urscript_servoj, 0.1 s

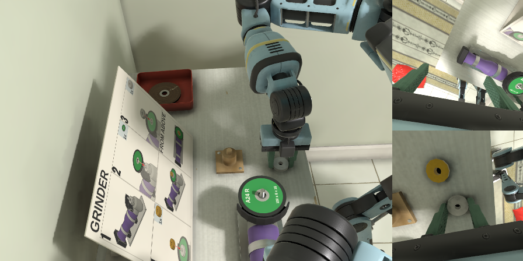R joints 121 40 -103 130 -100 80 15, 374 -140 14, 1 0 -100, -97 23 -1, 39. L joints 141 45 -88 88 104 -105 46, 545 273 255, 0 0 -100, 0 -100 0, 110. Torso joints 338. Base. Camera 668 417 840, -10 -66 -75, -97 23 -7
servoj([2.1176, 0.6914, -1.8014, 2.2751, -1.7391, 1.3983, 0.2651]) # right
rq_move(164) # right
servoj([2.4586, 0.7783, -1.5370, 1.5427, 1.8068, -1.8413, 0.8023]) # left
rq_move(0) # left
set_torso([0.338])
set_base([0.000, 0.000, 0.0000])

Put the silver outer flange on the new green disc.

servoj([2.1244, 0.6894, -1.7940, 2.2747, -1.7273, 1.4037, 0.2646]) # right
rq_move(187) # right
set_base([0.000, 0.000, -0.0003])
